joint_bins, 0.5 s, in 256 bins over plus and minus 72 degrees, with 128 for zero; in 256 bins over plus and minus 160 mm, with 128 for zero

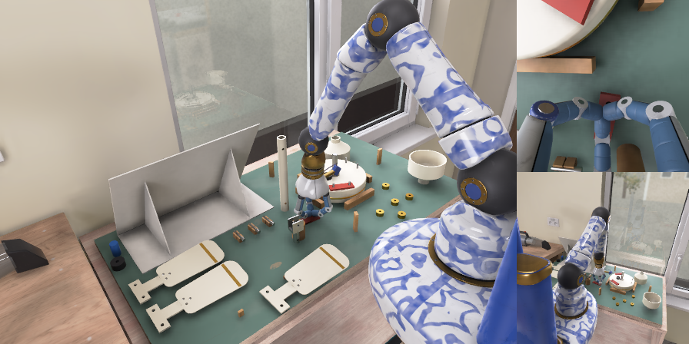R joints 7 43 15 115 -37 21 -112, 492 23 38, 9 -5 -99, -86 50 -10, 0, tips 0 -8 133, 7 4 133, -7 3 133. Torso joints 567. Base. Camera -172 625 733, 72 -47 -52, -58 -81 -8

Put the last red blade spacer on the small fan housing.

139 126 143 124 142 140 123 13 128 122 129 135 132 130 121 132 130 128 128 128 128
